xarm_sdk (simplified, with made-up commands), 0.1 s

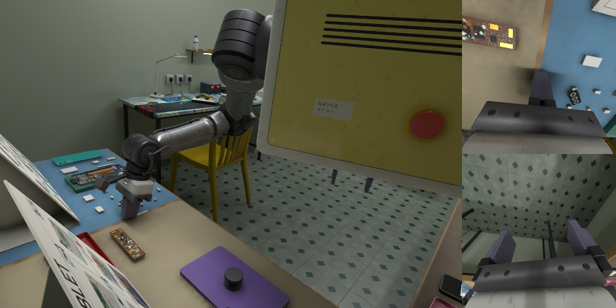R 448 -35 908, 0 0 -100, 0 -100 0, 94. L 1 498 866, -22 9 -97, 36 93 0, 0. Base. Camera -499 28 1310, 87 34 -37, 40 -91 9
right.set_servo_cartesian([447.7, -34.6, 907.8, 180.0, 0.0, 0.0])
right.set_gripper_position(850)
left.set_servo_cartesian([0.5, 498.1, 866.2, 179.8, -13.8, 159.1])
left.set_gripper_position(0)
base.move(0.0, 0.0, 0.0)

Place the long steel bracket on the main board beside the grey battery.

right.set_servo_cartesian([447.5, -35.0, 908.0, 180.0, 0.0, 0.0])
left.set_servo_cartesian([12.5, 493.1, 864.7, 179.9, -13.8, 159.1])
base.move(0.0, 0.1, 0.0)
